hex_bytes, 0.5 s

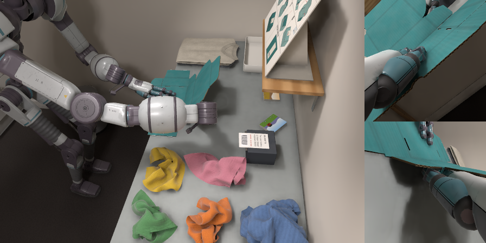R 62 937 915, 36 91 22, -35 -9 93, 35, tips 72 128 92, 38 177 119, 6 189 126. L -220 984 1125, 38 93 3, -90 36 26, 34, tips 66 -129 92, 38 -178 119, 6 -189 126. Base. Camera 1728, -5 71 70, 100 7 0

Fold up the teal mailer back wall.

7A49506428619E85A2B368138007FE7F27FE8078008008007F97F07D1800800800D908167FE7F37FF80C80180A80C804800800800
